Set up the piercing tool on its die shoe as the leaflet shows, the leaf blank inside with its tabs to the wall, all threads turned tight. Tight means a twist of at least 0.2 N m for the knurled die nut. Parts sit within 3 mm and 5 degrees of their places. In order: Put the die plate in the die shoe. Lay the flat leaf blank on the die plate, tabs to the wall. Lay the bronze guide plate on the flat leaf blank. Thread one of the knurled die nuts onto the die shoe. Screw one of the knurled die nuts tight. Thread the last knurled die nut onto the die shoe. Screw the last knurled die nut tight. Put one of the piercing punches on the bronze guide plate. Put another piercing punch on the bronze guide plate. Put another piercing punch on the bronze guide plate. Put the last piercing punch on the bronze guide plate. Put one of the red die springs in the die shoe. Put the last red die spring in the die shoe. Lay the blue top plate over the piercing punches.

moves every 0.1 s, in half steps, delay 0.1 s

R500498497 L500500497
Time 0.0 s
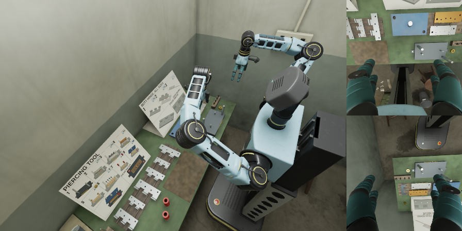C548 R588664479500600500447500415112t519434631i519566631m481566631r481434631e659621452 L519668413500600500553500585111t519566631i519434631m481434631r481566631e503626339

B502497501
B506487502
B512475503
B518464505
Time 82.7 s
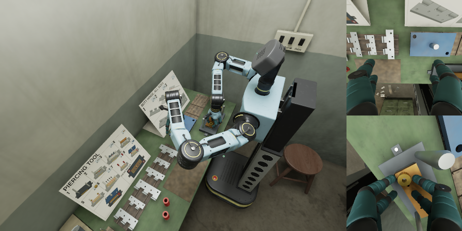C548 R547732435500600500436500577031t519476631i519523631m481523631r481477631e565656506 L484694404500600500549500587111t519566631i519434631m481434631r481566631e502646330

R496500505500450500500t500511500i500488500m500488500r500512500
R506500498500526500500t500503499i500495498m500495498r500504498
R511500491500590500500t499513494i500477489m500482491r500518491
R513500485500630500500t499524486i500462476m500469479r500531479
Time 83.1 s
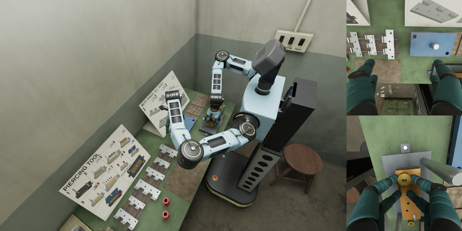C548 R546732436500600500421500562022t519482632i519519632m481512630r481487630e565655507 L484694404500600500549500587111t519566631i519434631m481434631r481566631e502646330

R513500480500648500500t500529483i500457469m500465473r500535474
R510498477501652502500i500458470m500472478r500528478
R505498476501652502500t501531483i500456469m500470477r500530478
R500498477501652502500
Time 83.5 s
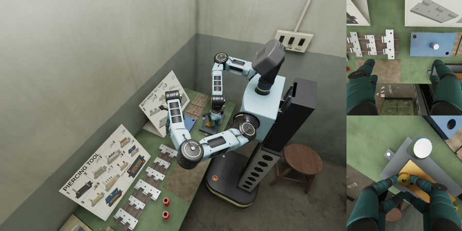C548 R548732433500600500492500600018t519483630i519517631m481504626r481495626e564658505 L484694404500600500549500587111t519566631i519434631m481434631r481566631e502646330

R494498479498654501500e488512484
R488498481498654501500
R486498485498646501500t500524489i500464479m500476484r500523484
R490498490500602500500t500508497i500486495m500491495r500509495
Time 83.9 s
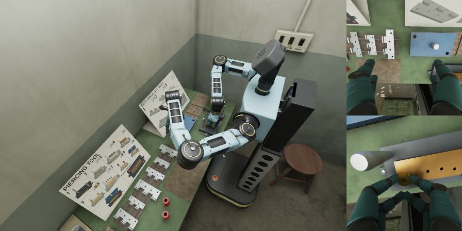C548 R547732429500600500572500570018t519483630i519517631m481505626r481495626e562660502 L484694403500600500549500587111t519566631i519434631m481434631r481566631e502646330

R498498497501548502500t500499500i500501500m500501500r500499500
R507498502501472502500t500497500i500503500m500503500r500497500
R514498509498410501500t500495500i500505500m500505500r500495500
R517498515500370500500t500494500i500505499m500511502r500489502
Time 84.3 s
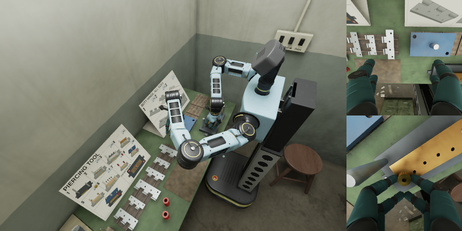C548 R546732428500600500585500553024t519480630i519520631m481507627r481492627e561661501 L484694404500600500549500587111t519566631i519434631m481434631r481566631e502646330

R516498521500354500500m500513503r500488503
R513500523500350500500t500499501i500501500m500512504r500489504
R508500524500348500500r500492502
R501500524500348500500m500505501
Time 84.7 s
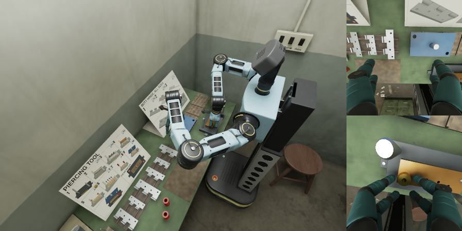C548 R548732431500600500519500598032t519476631i519524631m481520630r481481630e563659503 L484694404500600500549500587111t519566631i519434631m481434631r481566631e502646330

R495498524500346500500r500497501
R491498522500348500500m500502500
R489500519500356500500e509482511
R493500513500398500500
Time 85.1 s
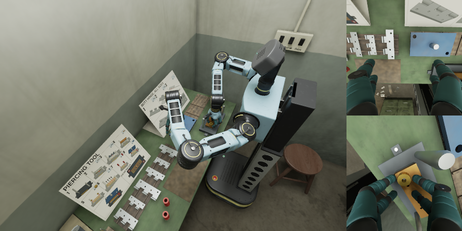C548 R547732435500600500436500577031t519476631i519524631m481523631r481477631e565657506 L484694404500600500549500587111t519566631i519434631m481434631r481566631e502646330

R496500508500444500500
hold
hold
hold
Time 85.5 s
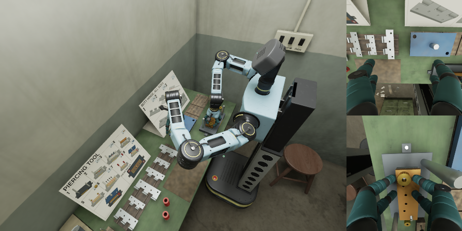C548 R546732436500600500414500551031t519476631i519524631m481523631r481477631e566655507 L484694404500600500549500587111t519566631i519434631m481434631r481566631e502646330

hold
R502498499500500500500t499512500i500488500m500489500r500512500
R503498498500506500500
R508498494500548500500t500511500i500489500m500489500r500511500
R513500490500594500500t500508496i500488495m500491496r500510495
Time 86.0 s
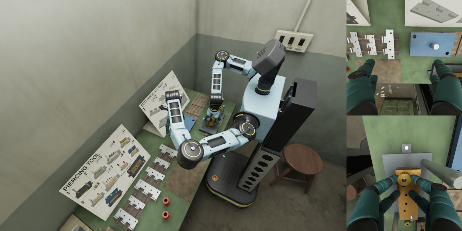C548 R546732436500600500415500553021t518482633i519519632m481515631r481486631e566655507 L484694404500600500549500587111t519566631i519434631m481434631r481566631e502646330

R513500485500632500500t500519489i500470483m500477486r500523485
R513500480500646500500t500528482i500458470m500467475r500533474
R507500477500652500500t500529483i500458470r500528478
R505498476501652502500
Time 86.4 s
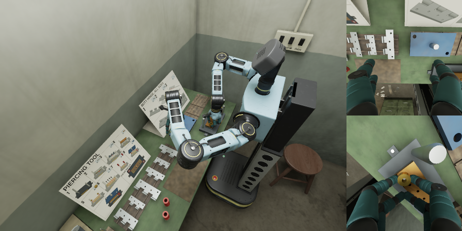C548 R548732434500600500470500596018t518483630i519517631m481506626r481496626e565657505 L484694404500600500549500587111t519566631i519434631m481434631r481566631e502646330

R499498476501654502500i500458470e488512484
R493498478501654502500e487510483
R490498480498654501500e489508483
R487498483498644501500t501522489i500466480m500479486r500521486e492514486
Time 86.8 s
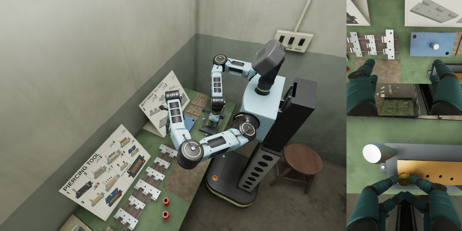C548 R547732430500600501555499583018t518483630i519517631m481505626r481496626e562659502 L484694404500600500549500587111t519566631i519434631m481434631r481566631e502646330

R490496490498602501500t500508497i500487495m500492496r500508496
R496496495498548501500t500499500i500501500m500501500r500499500
R505498504501472502500t499497500i500503500m500503500r500497500
R514498509501410502500t500495500i500504500m500504500r500495500
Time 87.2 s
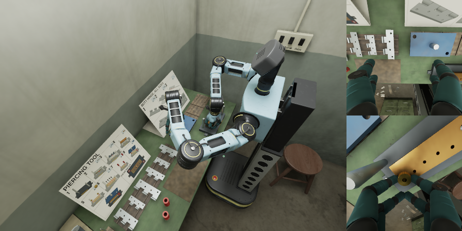C548 R545732428500600500590500544022t518482630i519520631m481507627r481494626e561661501 L484694404500600500549500587111t519566631i519434631m481434631r481566631e502646330

R517498515500370500500t500494500i500504499m500510502r500489502
R516498521500354500500m500512504r500487504
R513500523500350500500t500499501m500511504r500488504
R508500524500348500500m500508503r500492503
